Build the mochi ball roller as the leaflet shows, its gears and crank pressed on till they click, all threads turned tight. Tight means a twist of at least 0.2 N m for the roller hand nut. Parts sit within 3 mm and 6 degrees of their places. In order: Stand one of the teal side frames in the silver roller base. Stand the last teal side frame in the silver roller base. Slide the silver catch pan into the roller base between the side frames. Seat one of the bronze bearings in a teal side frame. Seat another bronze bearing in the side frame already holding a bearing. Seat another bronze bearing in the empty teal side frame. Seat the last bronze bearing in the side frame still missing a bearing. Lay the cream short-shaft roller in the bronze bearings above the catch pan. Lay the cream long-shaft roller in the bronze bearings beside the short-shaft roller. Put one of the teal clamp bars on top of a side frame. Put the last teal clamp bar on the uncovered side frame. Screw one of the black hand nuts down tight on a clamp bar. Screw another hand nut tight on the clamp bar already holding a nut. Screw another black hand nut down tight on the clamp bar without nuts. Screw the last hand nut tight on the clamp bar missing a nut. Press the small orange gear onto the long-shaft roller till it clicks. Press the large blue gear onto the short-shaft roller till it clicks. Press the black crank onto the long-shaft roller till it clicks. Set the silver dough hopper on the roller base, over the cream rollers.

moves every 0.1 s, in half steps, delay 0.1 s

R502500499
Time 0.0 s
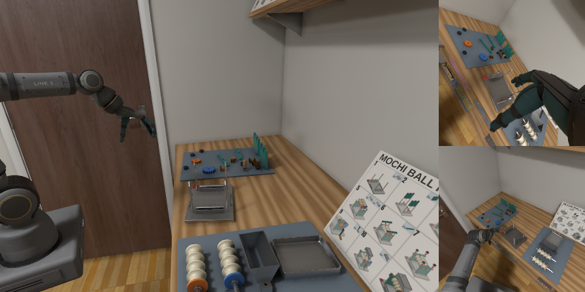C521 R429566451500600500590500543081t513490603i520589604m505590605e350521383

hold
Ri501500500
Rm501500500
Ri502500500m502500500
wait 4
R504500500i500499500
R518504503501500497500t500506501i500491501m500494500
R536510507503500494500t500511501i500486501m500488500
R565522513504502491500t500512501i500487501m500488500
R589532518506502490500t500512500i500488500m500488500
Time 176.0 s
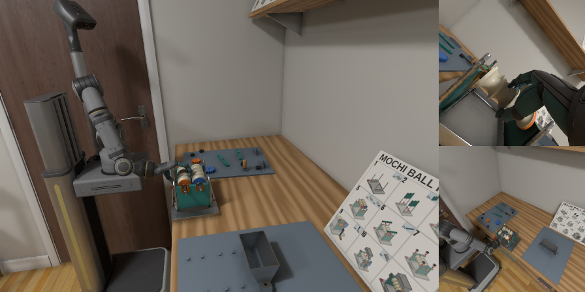C521 R459613465560579513577438515051t513507605i520571605m506571605e381528485

R471442503500498504500i500498500
R492430526502496508500t500501500
R518424555505494513500t499502500m499499500
R548434583506490515500i500499500
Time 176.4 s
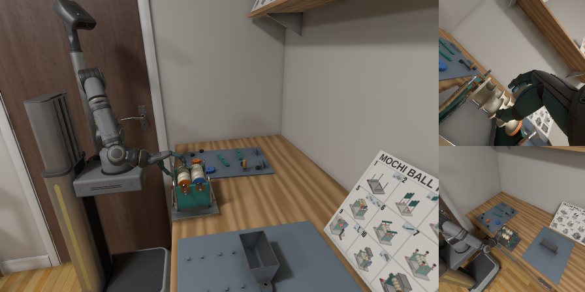C521 R457601469556581515580442516049t513508605i520570605m506570605e381522500

R566450603509490516500
R578472615509490516500t500501500
R582488619507492517500
R582502621505494516500
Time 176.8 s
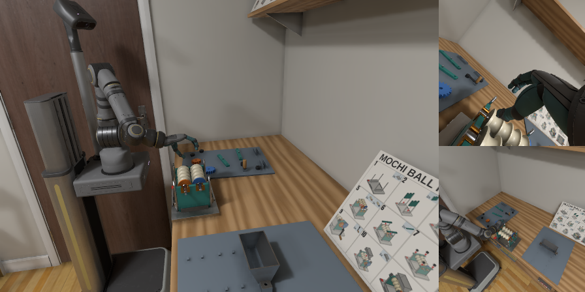C521 R470594489546586522585450518048t513509605i520569605m505569605e383520514

R580512622502494515500
R574522621498496517500
R571528619497496518500
R565532613494496517500
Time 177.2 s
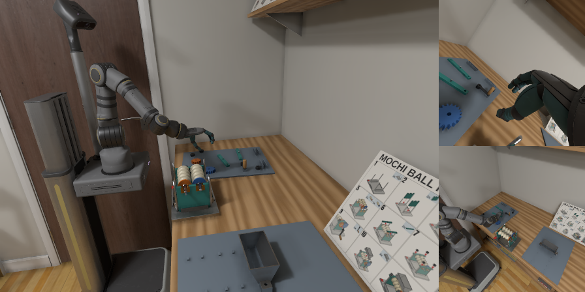C521 R483598511536591523589460521047t513509605i520569605m505569605e386520514

R559534607491498517500e541514439
R553538601488498516500e553520435
R548538595488498516500
R540542590487496517500
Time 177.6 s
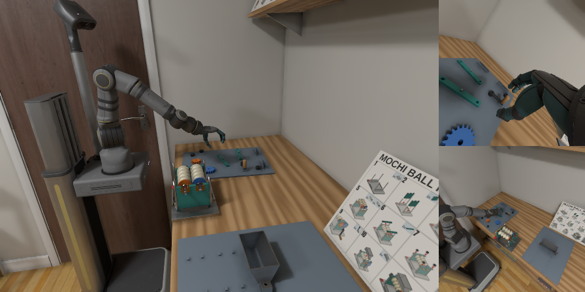C521 R493605529525595518592471525047t513509605i520569605m505569605e395523503

R536548586485498518500e577530493
R528556585483496519500e580532511
R523562584482496522500e584540518
R515574574481496523500e584548514
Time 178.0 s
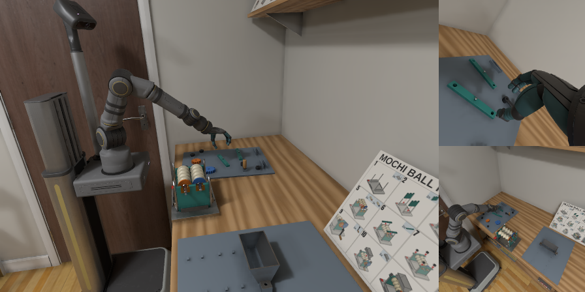C521 R498615545513599509595485529047t513509605i520569605m505569605e409530502

R507580561482496522500e580552514
R501572538487496517500e561544513
R499554519493496511500
R499530505
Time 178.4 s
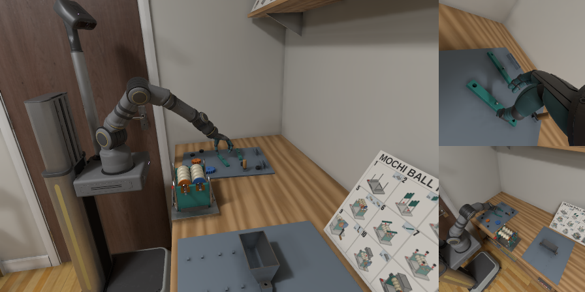C521 R499628553501600501595499532047t513509605i520569605m505569605e421538504

hold
R500500500500500500500
hold
hold
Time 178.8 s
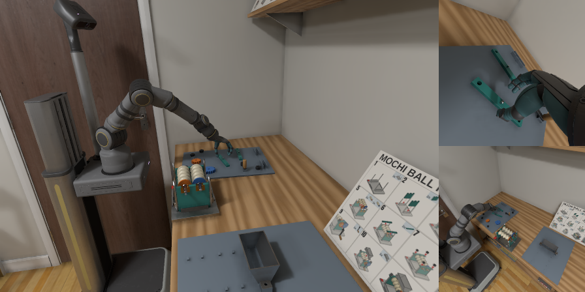C521 R499629554500600500595500532047t513509605i520569605m505569605e422538504

hold
hold
R501500497
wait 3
R499510498t500503500i500497500m500497500
R496522498t500505500i500495500m500495500
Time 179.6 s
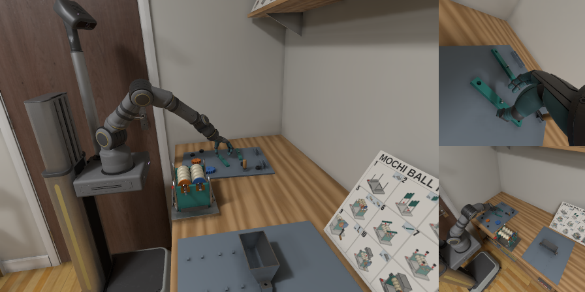C521 R499629553500600500595500532047t513509605i520569605m505569605e422539504

R496530498i500495500m500495500
R497528499t500504500i500495500m500495500
R500522500t500504500i500495500m500495500
R500516500t500504500i500496500m500496500
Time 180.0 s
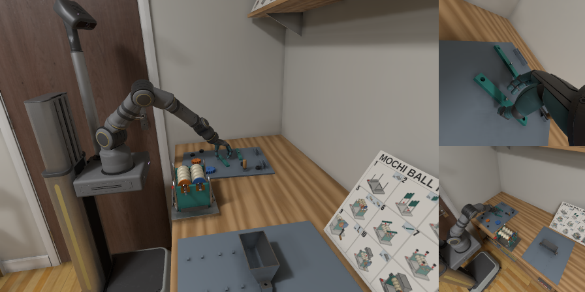C521 R498634553500600500595500532036t513514605i520563605m505563605e424540506

Rt500501500i500499500m500499500
Rt500507499i500496499m500496499
R500500500t500502500i500499500m500499500
Rt500507499i500496500m500496499
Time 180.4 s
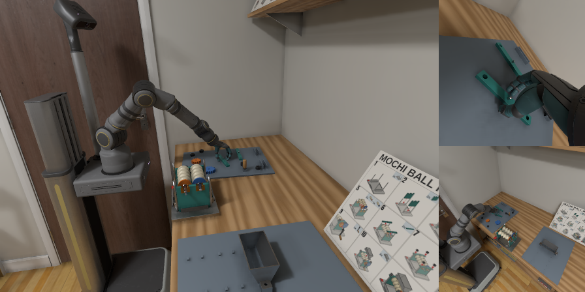C521 R498636553500600500595500532027t513519604i520559605m505559605e424540506

Rt500499500i500501500m500501500
Rt500501500i500498500m500498500
Rt500503500i500496500m500496500
Ri500496500m500496500
Ri500496500m500496500
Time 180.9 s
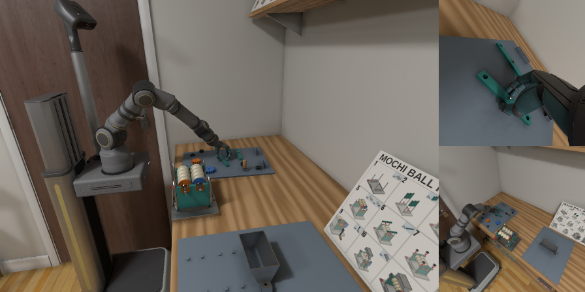C521 R498636553500600500595500532021t513523604i520556605m505556605e424540506

Rt500503500i500496500m500496500
Ri500496500m500496500
Rt500499500i499500500m501500500
Rt500506499i499497499m500498499
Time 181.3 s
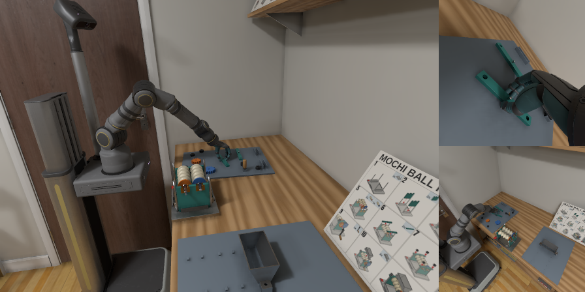C521 R498636553500600500595500532015t513525604i520552605m506553605e424540506

Rt501514496i499494498m500495497
Rt502518494i499492497m499492496
Ri499492497
Rt501517494i499491497m499491497
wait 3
R501484495
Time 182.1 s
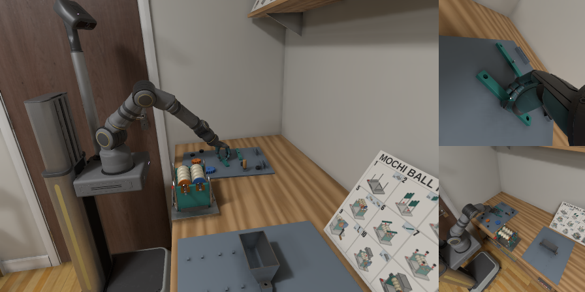C521 R498636553500600500595500532013t513526604i520552605m505552605e424540506

R505466488500504500500
R510446469500518500500
R512432449499532498500
R512424429501544497500
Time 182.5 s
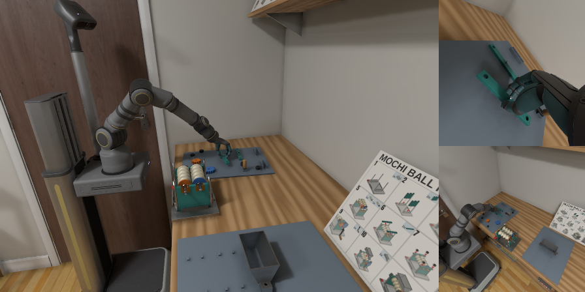C521 R500628548500600500597500523013t513526604i520552605m505552605e420537505

R507420415501550495500
R502422404501552495500
R498426400500552496500
R493430396500552496500
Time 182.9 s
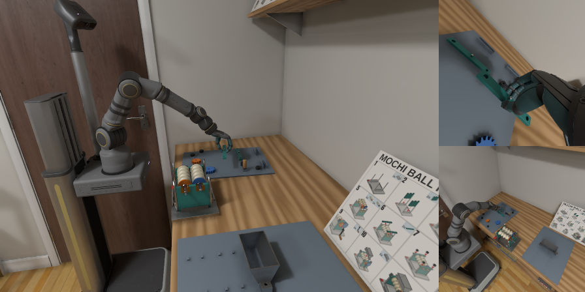C521 R500614532504600500600496492013t513526604i520552605m505552605e409529505

R488434391500552496500
R483438387498550497500
R480440385498550497500
R475444385496548498500
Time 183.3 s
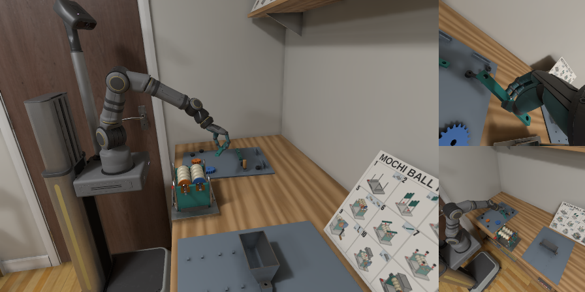C521 R497602512506600498592494461013t513526604i520552605m505552605e399524507

R472446383496548498500
R468452380497548499500
R464456378500548500500
R460462378501548502500
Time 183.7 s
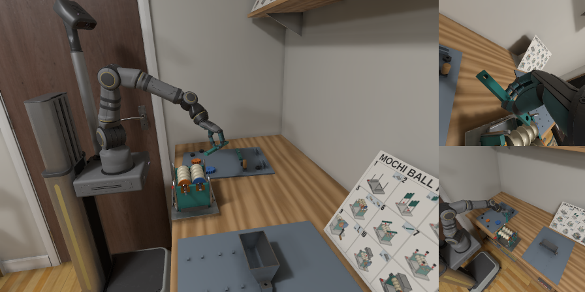C521 R491593490507600495576492435013t513526604i520552605m505552605e393522510

R457468377502548503500
R452476377502548503500
R448486378505548504500
R444500382505548504500
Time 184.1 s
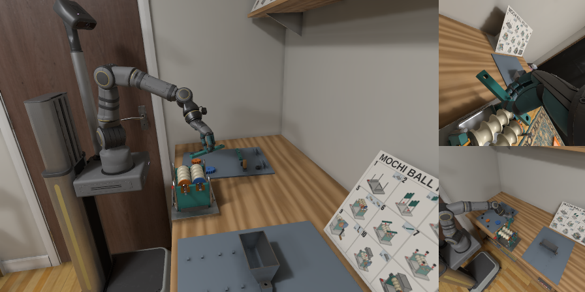C521 R482588468503600496553495415013t513526604i520552605m505552605e391521508

R443518390507550505500
R448540410505548504500
R458556432504542502500
R474556462503530501500
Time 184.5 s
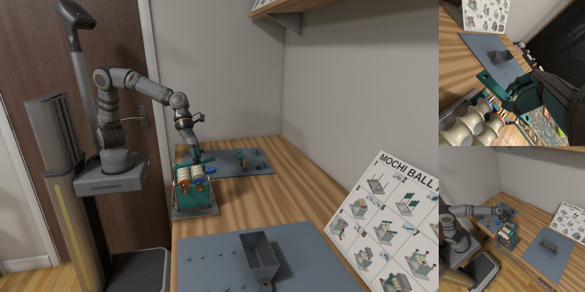C521 R472594451500600499526499403013t513526604i520552605m505552605e393523503

R488546484501518502500
R495528496500508500500
hold
hold
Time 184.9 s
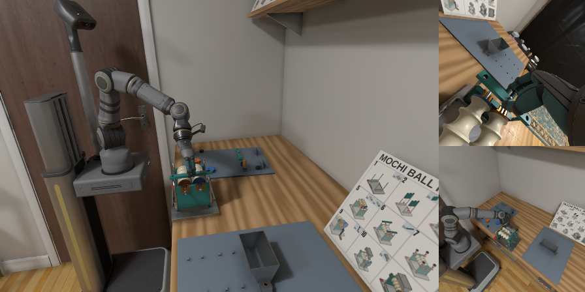C521 R470601449500600500518500402013t513526604i520552605m505552605e395524501

hold
hold
R503504501499500503500
R503508501499498503500
R504512500499498503500
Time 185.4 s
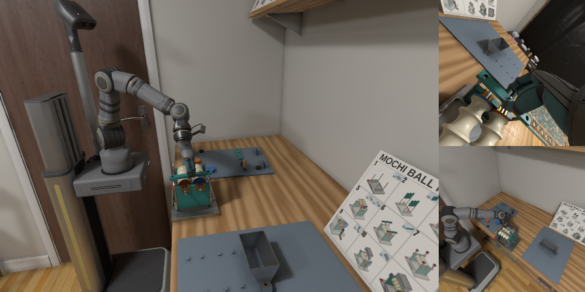C521 R471601449499600500518500402013t513526604i520552605m505552605e396524500

R502510499
R502508499
R501506502
hold
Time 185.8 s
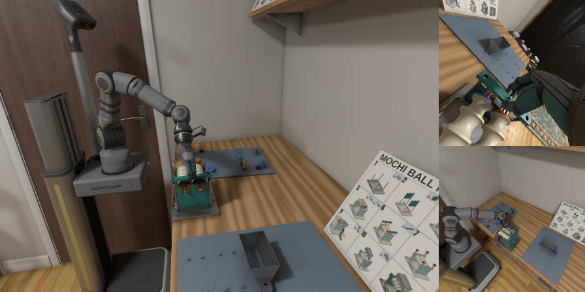C521 R471603449499600500518500402013t513526604i520552605m505552605e396525500

R501504502
R500504500
hold
hold
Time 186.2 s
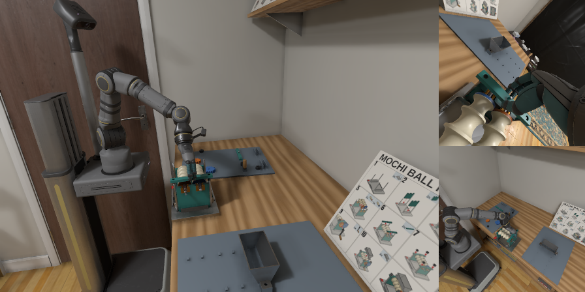C521 R471604449499600500519500402013t513526604i520552605m505552605e397525500

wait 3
R500498500498500501500
R500498500495500499500
R500502500495500499500
R500508500
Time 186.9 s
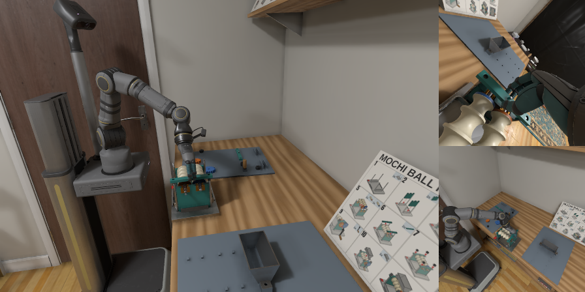C521 R471604449499600497519497402013t513526604i520552605m505552605e397525500

R502512499498500501500
R502514499
R503512501
R501508502
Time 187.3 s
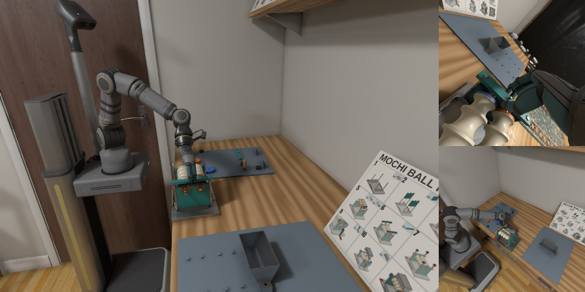C521 R471606449499600496519497402013t513526604i520552605m505552605e398525499

R500506500
R500504496
R500502500
R502502503
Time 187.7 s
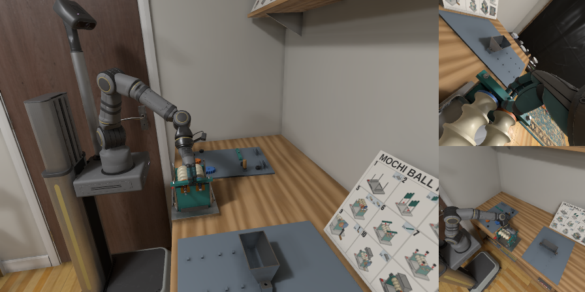C521 R471607449499600497519497402013t513526604i520552605m505552605e398525499

R500502504
R498502501
R499502498
R503504498
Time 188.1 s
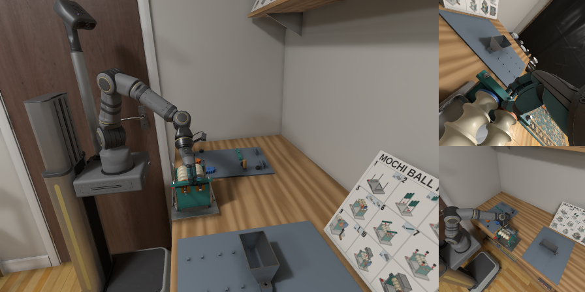C521 R470608449499600496519497402013t513526604i520552605m505552605e398525499

hold
R502506499
R500506500
R498508501
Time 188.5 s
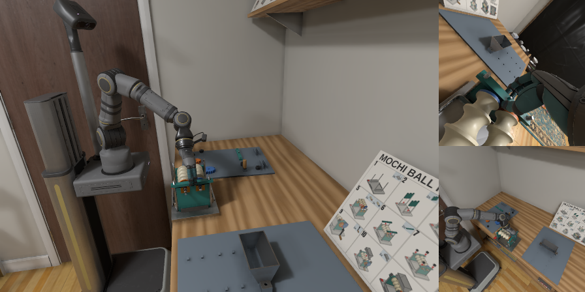C521 R471609449499600496519497402013t513526604i520552605m505552605e398526499

R500506500
hold
hold
hold
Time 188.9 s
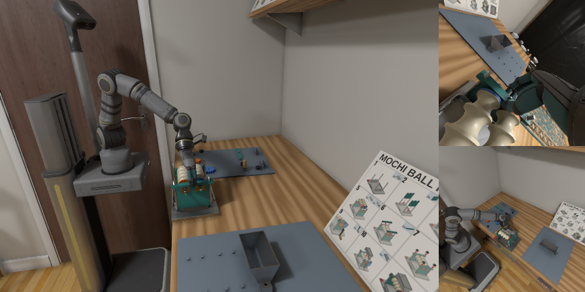C521 R471610449499600497519497402013t513527604i520552605m505552605e399526498

Rt501510497i499495499m500494498
Rt500502500i500499500m500499500
Rt500499500i500501500m500501500
Rt500498500i500501500m500501500
Rt500498500i500502500m500502500
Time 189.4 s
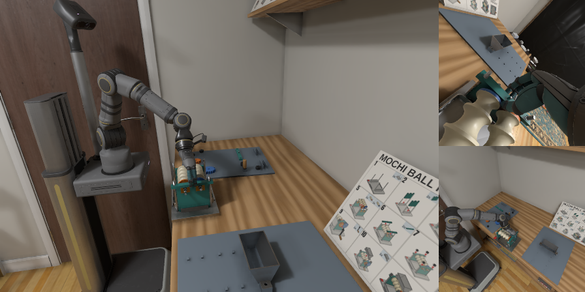C521 R471610449499600497519497402016t513525604i520554606m505554606e399526498

Rt500498500
Rt500497500m500501499
hold
Rt499497500
hold
Rt499497501
Rt499496501
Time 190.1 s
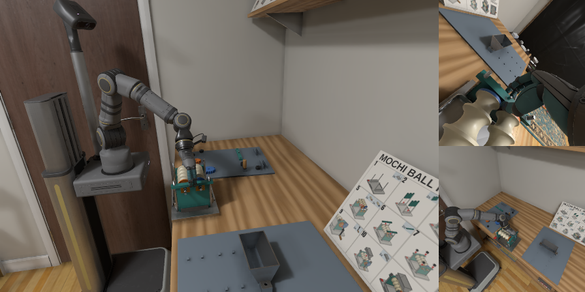C521 R471610449499600497519497402018t513524604i520555606m505555605e399526498

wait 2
Rt499496501
R501494502t499492501i500504500m500505501
R501476502t499490501
R506458510500496500500t499490501m500504500
R519446528501484502500t500497500
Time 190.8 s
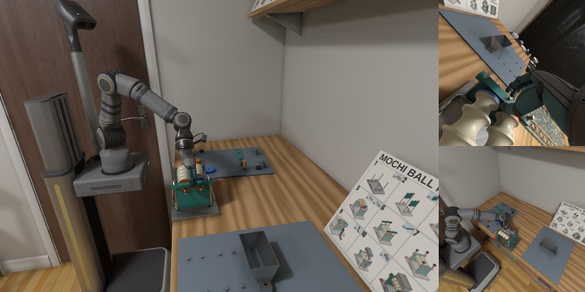C521 R471607449499600497519497402029t512517605i520558606m505559606e397525500

R536448555504470502500t500502500i500501500
R552460586504460502500t501504500
R560478613505454504500
R562492628505454504500
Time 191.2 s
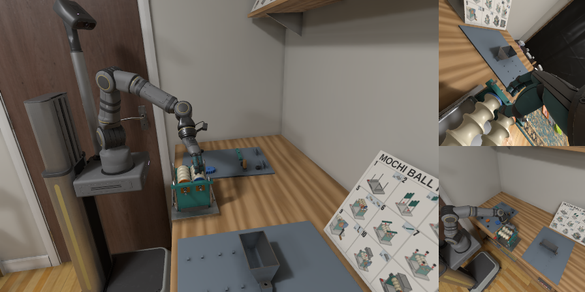C521 R478599460498600498537499407029t513518605i520559606m505560605e396523504

R563502632505456504500
R559508634505460504500
R556512634505460504500
R553518636504460502500
